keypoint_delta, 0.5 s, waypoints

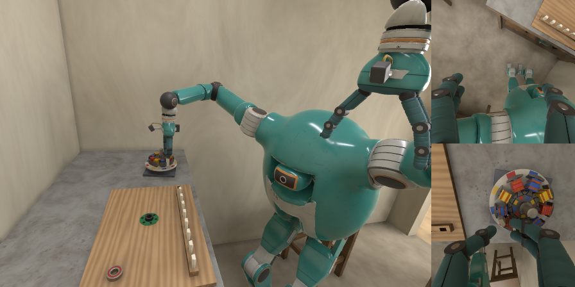R -181 381 879, -1 100 0, -27 -1 96, 21, tips 0 -19 145, 12 18 146, -12 19 146. L 279 106 353, 0 100 0, -60 0 80, 126, tips 0 75 145, 12 -74 147, -12 -74 147. Base. Camera 1286, 3 34 94, 100 -8 0

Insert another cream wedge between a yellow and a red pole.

R543489405522500506479500491t500499501i500500500m500500500 L500500500 B500500500
